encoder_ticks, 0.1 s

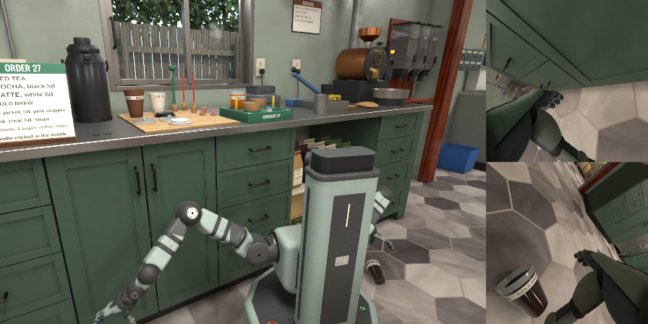R joints 131 55 5 94 69 5 40, 327 -581 181, -11 3 -99, -26 -96 0, 81, tips 13 -31 88, 18 110 90, 3 111 91, -11 111 88. L joints 170 50 -116 95 -46 0 -13, 29 720 290, 1 0 -100, -35 -94 0, 81, tips 13 22 97, 18 -100 98, 3 -101 99, -11 -101 95. Torso joints 49. Base. Camera -830 489 1131, 92 -23 -30, -24 -97 1
3538,2678,2102,3119,2832,2102,2501,81,13,-31,88,18,110,90,3,111,91,-11,111,88,3982,2616,729,3125,1520,2053,1905,81,13,22,97,18,-100,98,3,-101,99,-11,-101,95,49,0,0,2048

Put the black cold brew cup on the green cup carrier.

3517,2676,2109,3110,2822,2102,2503,81,13,-30,90,18,108,92,3,109,92,-11,109,89,3982,2616,729,3125,1520,2054,1905,81,13,21,97,18,-100,97,3,-100,99,-10,-100,96,49,0,0,2048
